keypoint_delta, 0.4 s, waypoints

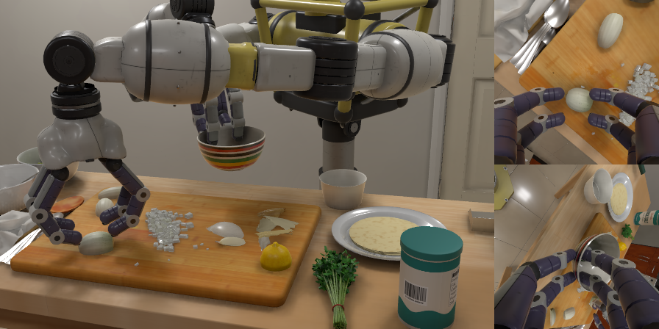R -74 414 1283, 19 84 -51, 29 -54 -79, 2, tips 30 -13 234, 29 15 234, -29 13 235, -29 -14 234. L -318 507 994, -3 100 -2, 88 3 47, 48, tips 29 37 210, 29 -37 211, -29 -37 211, -29 37 211. Camera 558, -2 36 93, 100 4 0

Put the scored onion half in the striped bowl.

R500500500501496496498501503t499521490i502469484m502476489r502524489 L503531500501501499498501504t500500500i500500500m500500500r500500500
